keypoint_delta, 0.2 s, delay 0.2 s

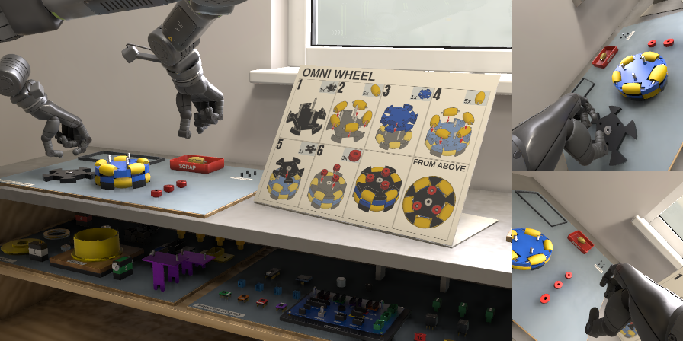R -124 230 1309, 0 100 0, 34 0 94, 27, tips 16 18 107, 16 76 107, 6 44 74, -10 40 66, -22 39 59. L -431 307 1496, 2 100 1, -79 2 -61, 11, tips 17 -28 106, 18 -66 108, 6 -44 74, -10 -40 66, -21 -39 60. Base. Camera 361, 0 22 98, 100 1 0

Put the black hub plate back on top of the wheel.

R499500500503499505499499496t500500500m500500500r500499500l500500500 L499510500496499497503499503t500500500i500500500m500500500r500500500l500499500 B500500500
